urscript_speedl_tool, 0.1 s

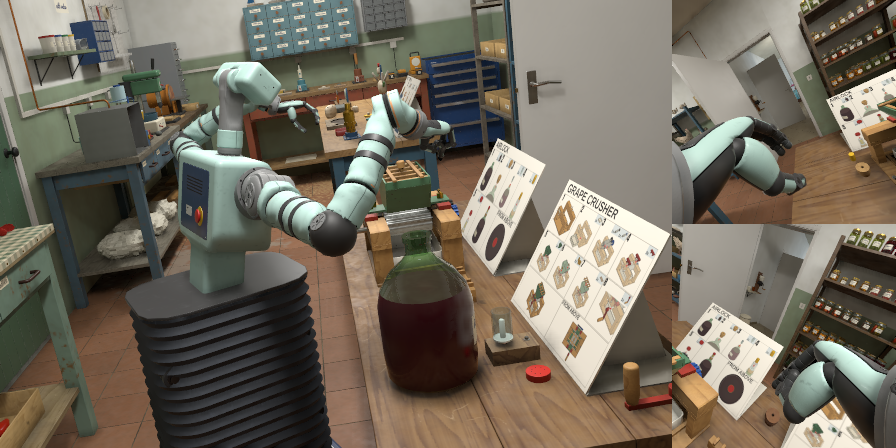R 192 312 1537, 11 88 46, 95 -23 21, 0, tips 18 37 68, 14 40 105, 5 37 62. L -125 288 2164, 47 86 -20, -85 38 -37, 36, tips 13 -15 104, 20 -63 105, 5 -64 106. Base. Camera 1409, -4 27 96, 99 15 0

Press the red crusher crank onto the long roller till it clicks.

speedl(in_tool([-0.175, 0.093, -0.010, -0.02, -0.11, 0.63]), a=5) # right
rq_move(255) # right
set_thumb([0.000, 0.000, 0.000]) # right
set_index([0.000, 0.000, 0.000]) # right
set_middle([0.000, 0.000, 0.000]) # right
speedl(in_tool([0.000, 0.000, 0.000, 0.00, 0.00, 0.00]), a=5) # left
rq_move(141) # left
set_thumb([0.000, 0.000, 0.000]) # left
set_index([0.000, 0.000, 0.000]) # left
set_middle([0.000, 0.000, 0.000]) # left
set_base([0.000, 0.000, 0.00])
